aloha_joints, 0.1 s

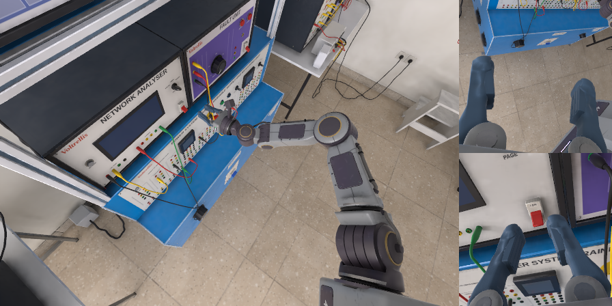R joints 117 77 16 85 -34 28 104, 487 -568 122, 92 -38 -11, -38 -93 0, 22. L joints 152 51 85 102 65 -48 131, 338 132 440, 34 -65 -68, -72 -64 25, 72. Torso joints 657. Base. Camera 340 -140 726, 4 -44 -90, -97 -23 7
[2.660, 0.893, 1.484, 1.786, 1.140, -0.834, 2.287, 1.00, 2.040, 1.347, 0.287, 1.478, -0.598, 0.492, 1.823, 0.30, 0.657, 0.000, 0.000, 0.000]

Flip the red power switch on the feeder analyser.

[2.660, 0.894, 1.484, 1.786, 1.140, -0.835, 2.287, 1.00, 1.700, 1.123, 0.354, 1.223, -0.639, 0.547, 2.105, 0.01, 0.657, 0.000, 0.000, 0.000]
